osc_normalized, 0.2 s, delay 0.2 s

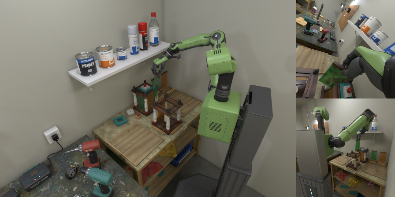R 524 -296 430, 18 11 -98, 67 71 21, 7, tips 16 36 124, 24 58 126, 7 58 125, -10 37 59. Base. Camera 31 797 1067, 38 -72 -58, -90 -44 -5

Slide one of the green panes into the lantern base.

[-0.003, 0.004, 0.000, -0.006, 0.000, 0.004, 1.00, 0.000, 0.000, 0.000, 0.000, 0.000, 0.000, 0.000, 0.000, 0.000, 0.000, 0.000, 0.000, 0.000, 0.000, 0.000]
